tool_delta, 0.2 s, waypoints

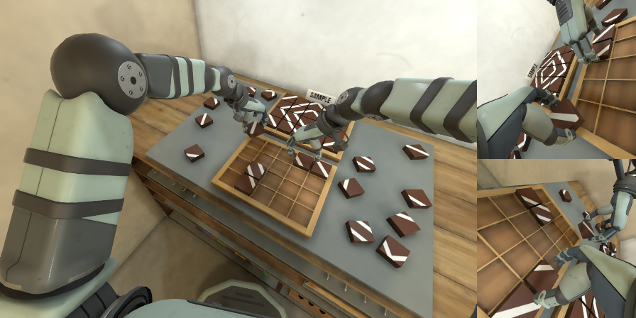R 196 455 372, 18 97 -13, -84 22 50, 62, tips 13 1 105, 20 76 105, 5 77 105, -8 35 50. L 51 438 476, 1 100 -3, -88 -1 -48, 45, tips 12 -9 104, 19 -66 105, 5 -66 105, -9 -36 48. Base. Camera 522, 0 79 62, 100 0 0

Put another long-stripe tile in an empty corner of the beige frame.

R489480495497500494503t500499500i500502500m500502500r500499504 L564507503499504527485t501483498i499509499m500509498r500500500 B500500500
